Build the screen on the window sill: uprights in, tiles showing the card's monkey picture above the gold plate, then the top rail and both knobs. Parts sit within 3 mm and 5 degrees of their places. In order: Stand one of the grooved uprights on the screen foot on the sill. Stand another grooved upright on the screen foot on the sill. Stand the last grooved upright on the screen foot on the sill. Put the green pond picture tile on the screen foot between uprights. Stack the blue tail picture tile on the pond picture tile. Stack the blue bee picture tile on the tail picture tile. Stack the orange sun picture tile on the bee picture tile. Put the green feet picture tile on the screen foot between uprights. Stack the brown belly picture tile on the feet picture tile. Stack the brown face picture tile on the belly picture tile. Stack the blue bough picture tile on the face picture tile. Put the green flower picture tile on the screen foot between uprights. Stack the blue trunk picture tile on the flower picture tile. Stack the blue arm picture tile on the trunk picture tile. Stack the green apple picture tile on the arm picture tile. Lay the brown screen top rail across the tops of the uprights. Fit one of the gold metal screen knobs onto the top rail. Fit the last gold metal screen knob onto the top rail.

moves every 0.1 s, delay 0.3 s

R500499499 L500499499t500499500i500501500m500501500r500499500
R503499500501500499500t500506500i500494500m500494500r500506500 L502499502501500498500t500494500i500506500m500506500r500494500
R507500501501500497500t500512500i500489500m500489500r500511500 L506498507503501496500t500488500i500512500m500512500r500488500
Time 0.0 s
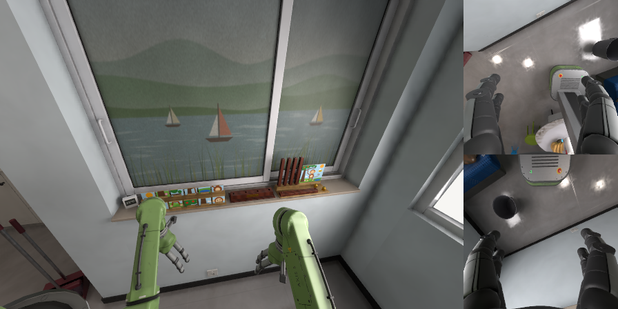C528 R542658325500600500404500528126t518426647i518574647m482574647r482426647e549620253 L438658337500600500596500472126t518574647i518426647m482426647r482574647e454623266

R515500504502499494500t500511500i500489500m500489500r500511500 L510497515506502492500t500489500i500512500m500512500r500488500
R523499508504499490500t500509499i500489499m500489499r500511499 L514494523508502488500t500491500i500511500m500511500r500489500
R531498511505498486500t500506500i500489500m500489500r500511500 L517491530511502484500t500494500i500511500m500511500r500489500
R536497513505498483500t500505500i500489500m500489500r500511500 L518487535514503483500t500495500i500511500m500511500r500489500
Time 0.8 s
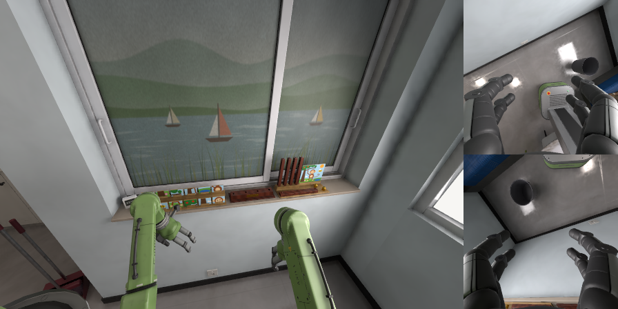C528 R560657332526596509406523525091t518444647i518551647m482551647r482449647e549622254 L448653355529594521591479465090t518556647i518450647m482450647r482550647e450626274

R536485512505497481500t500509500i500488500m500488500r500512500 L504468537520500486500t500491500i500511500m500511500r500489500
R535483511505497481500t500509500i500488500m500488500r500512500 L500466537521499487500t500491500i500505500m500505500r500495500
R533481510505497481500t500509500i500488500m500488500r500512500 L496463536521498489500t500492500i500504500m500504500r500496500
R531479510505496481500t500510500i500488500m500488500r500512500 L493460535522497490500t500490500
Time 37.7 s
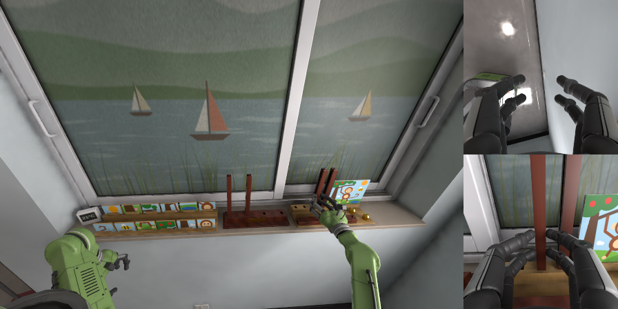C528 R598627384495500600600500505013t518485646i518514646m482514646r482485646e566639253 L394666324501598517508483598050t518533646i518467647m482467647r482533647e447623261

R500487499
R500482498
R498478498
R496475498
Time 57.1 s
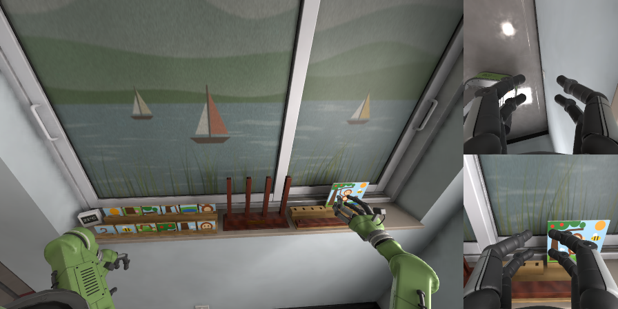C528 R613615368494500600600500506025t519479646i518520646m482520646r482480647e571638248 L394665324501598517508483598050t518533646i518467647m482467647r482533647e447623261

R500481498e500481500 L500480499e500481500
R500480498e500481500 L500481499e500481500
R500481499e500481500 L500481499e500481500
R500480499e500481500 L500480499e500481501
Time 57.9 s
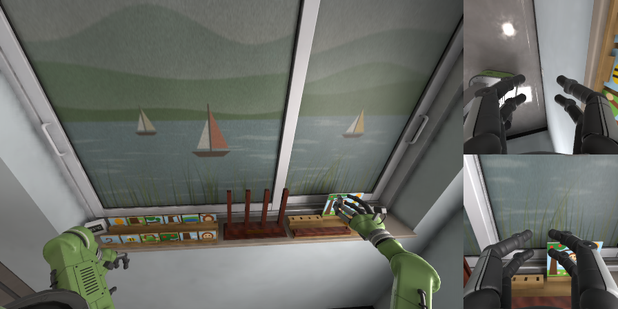C528 R613614368494500600600500506025t519479646i518520646m482520646r482480647e571638248 L394664324501598517508483598050t518533646i518467647m482467647r482533647e446623262

R500480499e500482500 L500481499e500482500
R500480499e500481500 L500480499e500482500
R500481499e500481500 L500480499e500481500
R500481498e499481500 L499481499e500481500
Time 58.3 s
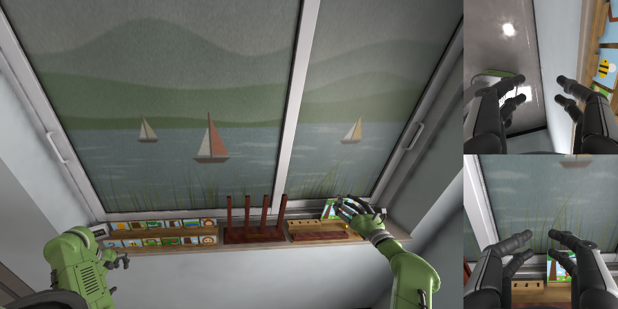C528 R613614368494500600600500506025t519479646i518520646m482520646r482480647e571638248 L394665324501598517508483598050t518533646i518467647m482467647r482533647e447623262

R500481498e499482499 L500482499e500482500
R499482499e500482500 L500482499e500482500
R500481499e500482500 L500481499e500482500
R500481499e500482500 L500481499e500482500
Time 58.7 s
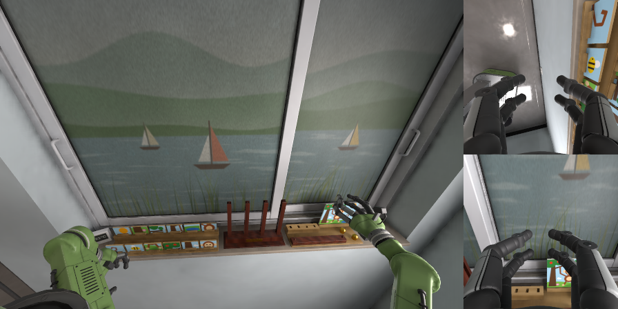C528 R613614368494500600600500506025t519479646i518520646m482520646r482480647e571639248 L394665324501598517508483598050t518533646i518467647m482467647r482533647e446624262

R500481499e500482500 L500481499e500482500
R500481499e500482500 L500481499e500482500
R500482499e500482500 L500482499e500482500
R500482498e500482500 L500482499e500482500
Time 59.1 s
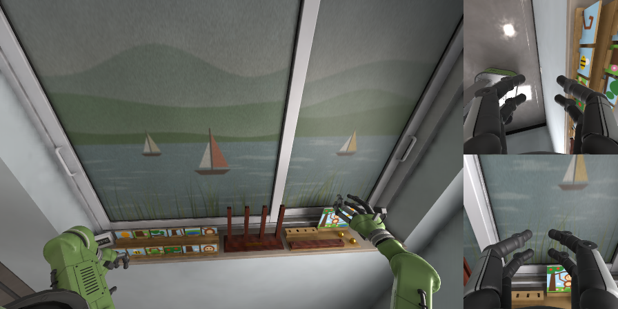C528 R613614368494500600600500506025t519479646i518520646m482520646r482480647e571638248 L394665324501598517508483598050t518533646i518467647m482467647r482533647e447623262

R500483498e499483500 L500483498e500483500
R500486499e499484499 L500486498e500485500
R500491499e499488499 L500491499e501488499
Le500494500
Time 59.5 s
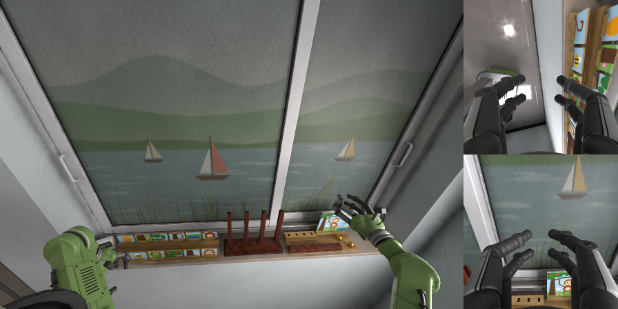C528 R613615368494500600600500506025t519479646i518520646m482520646r482480647e571638248 L394665324501598517508483598050t518533646i518467647m482467647r482533647e447623261

hold
hold
R500498499e500499500 Le500500500
hold
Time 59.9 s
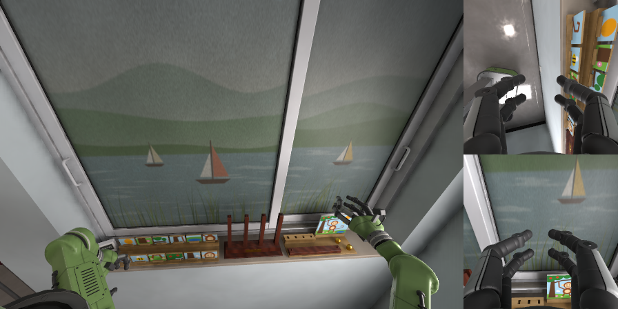C528 R613616368494500600600500506025t519479646i518520646m482520646r482480647e571638248 L394666324502598517507483598050t518533646i518467647m482467647r482533647e447623261

B501500502
B505500514
B510499531
B515499543
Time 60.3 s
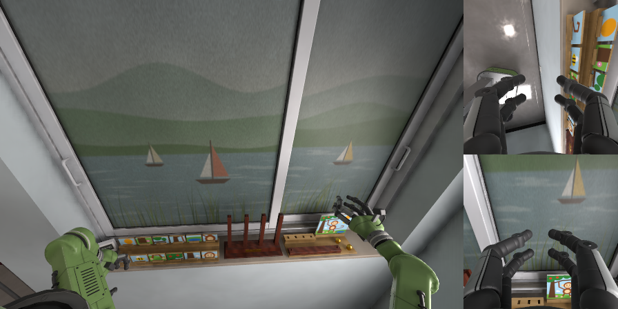C528 R613616368494500600600500506025t519479646i518520646m482520646r482480647e570638248 L394666324501598517508483598050t518533646i518467647m482467647r482533647e447624261

B515499542
B511500530
hold
hold
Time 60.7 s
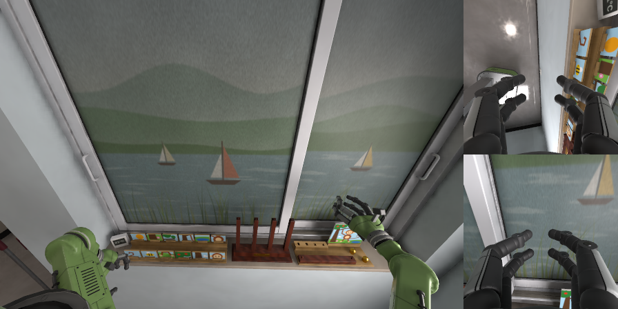C528 R613616368494500600600500506025t519479646i518520646m482520646r482480647e571638248 L394666325501598517508483598050t518533646i518467647m482467647r482533647e447624262

R499495492501500500500
hold
hold
hold
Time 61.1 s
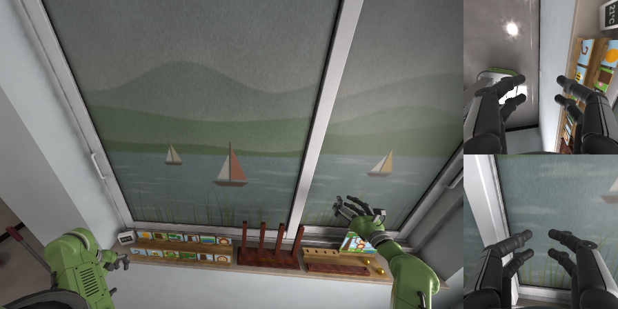C528 R613616367494500600600500506025t519479646i518520646m482520646r482480647e570638247 L394666323502598517508483598050t518533646i518467647m482467647r482533647e447623261

hold
hold
hold
hold
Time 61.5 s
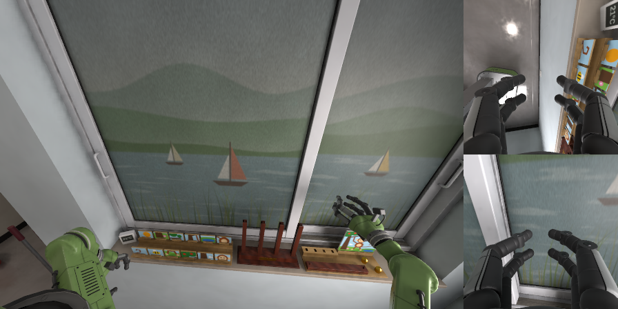C528 R613616368494500600600500506025t519479646i518520646m482520646r482480647e571638248 L394666324501598517508483598050t518533646i518467647m482467647r482533647e447624261

L504499500t500499500i500502500m500502500r500498500
Re501499501 L510500506t500496500i500505500m500505500r500495500e501505502
Re501498501 L519502513499500500500e502511504
L527502519498500500500t500495500i500505500m500505500r500495500
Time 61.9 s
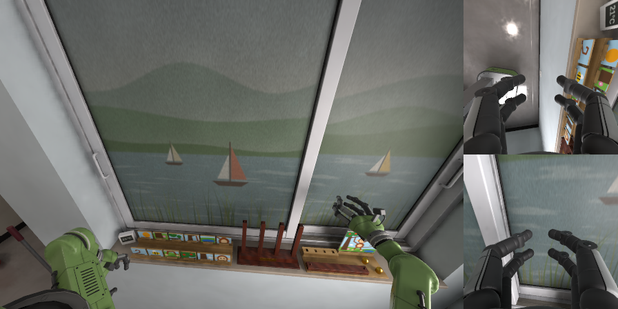C528 R613616368494500600600500506025t519479646i518520646m482520646r482480647e571638248 L395666325501598517507483598050t518533646i518467647m482467647r482533647e447624261

L535503524498500500500t500496500i500505500m500505500r500495500
R500499499 L540503527498500500500t500496500i500505500m500505500r500495500
L543503528498500500500i500504499m500504499r500496499
L543502529498500500500t500488497i500517495m500517495r500483495
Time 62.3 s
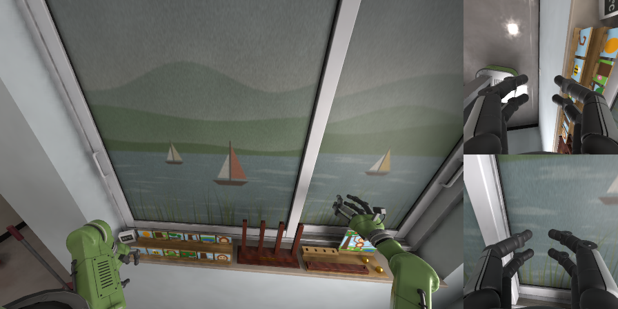C528 R613615368494500600600500506025t519479646i518520646m482520646r482480647e571637248 L405666332501599515508485599039t518527646i518473647m482473647r482527647e448626263

L543503529498500500500t500499500i500502500m500502500r500498500
L543503529498500499500t500491498i500512497m500512497r500488497
L544504530498500499500t500504502i500493503m500493503r500507503
L543503530498500500500
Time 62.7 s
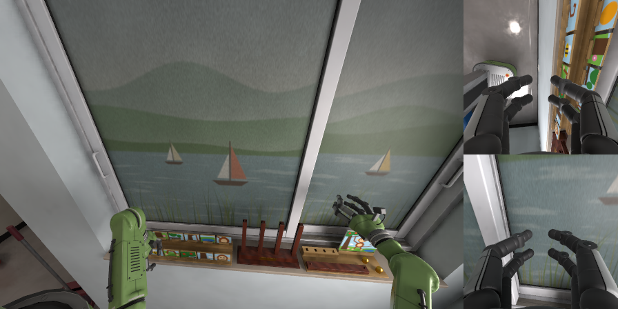C528 R613615368494500600600500506025t519479646i518520646m482520646r482480647e570637248 L423668345500599511508489599019t518519645i518484644m482484644r482516644e450627269

L543503530498500500500
L542502529
L542503528499500499500t500501500i500498500m500498500r500502500
L541504527498500499500
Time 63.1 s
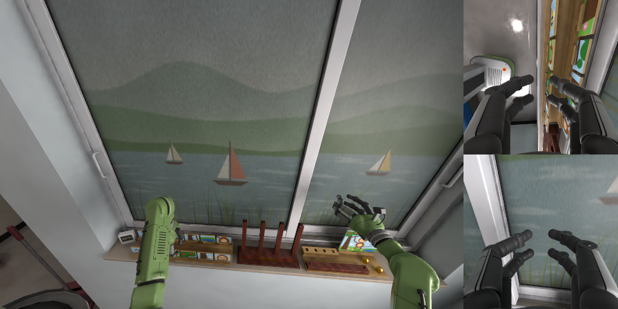C528 R613615368495500600600500505025t519479646i518520646m482520646r482480647e570637248 L442670358500600507507493599028t518522647i518478647m482478647r482522647e453627279

L538507526
L533509523500500500500
L526510518
L519509513
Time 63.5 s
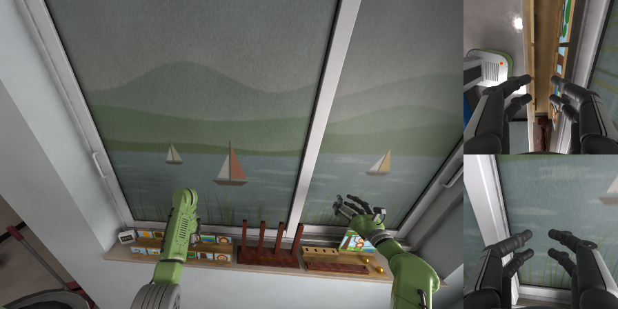C528 R613615368495500600600500505025t519479646i518520646m482520646r482480647e570637247 L461673371500600503507497600031t518523647i518477647m482477647r482523647e457625291

L511507507
L506504503
L502502501500500499500
hold
